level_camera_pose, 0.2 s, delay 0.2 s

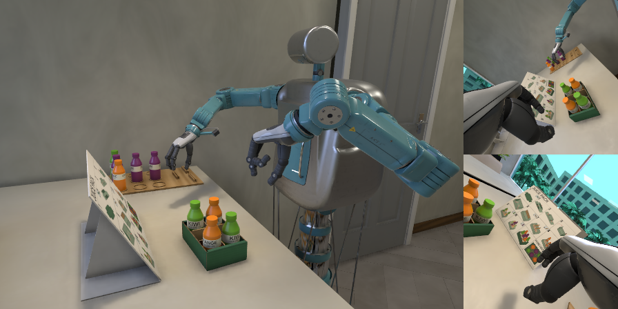R -192 391 1204, -10 98 -17, -66 -20 -73, 52, tips 15 13 125, 21 80 126, 4 80 125. L 73 237 682, -15 98 13, 76 20 -62, 17, tips 15 -24 124, 15 -70 125, 6 -43 74. Base. Camera 1408, 1 27 96, 100 -2 0
R452598551490598483434480427052t500500500i500500500m500500500 L518559420485598513576520438017t500500500i500500500m500500500 B500500500

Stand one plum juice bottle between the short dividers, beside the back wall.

R438597574489599488422484439052t500499500
